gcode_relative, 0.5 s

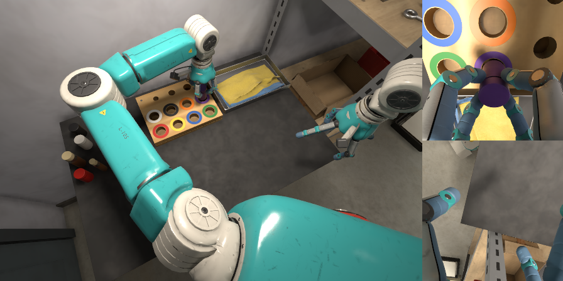R 370 1 171, 1 0 -100, 95 30 1, 92, tips 0 -53 123, 96 0 108, 0 52 123, -96 0 109. L 471 404 82, 0 -1 -100, 3 100 -1, 27, tips 0 22 123, 19 0 124, 0 -18 123, -21 0 123. Base. Camera 53 261 642, 40 9 -91, 30 -95 4

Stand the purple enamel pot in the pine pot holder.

T1 G91 G1 X0.0 Y0.0 Z0.0 A0.0 B0.0 C0.0 S92.4
T2 G91 G1 X-0.5 Y0.9 Z-5.5 A0.0 B0.0 C0.0 S11.8
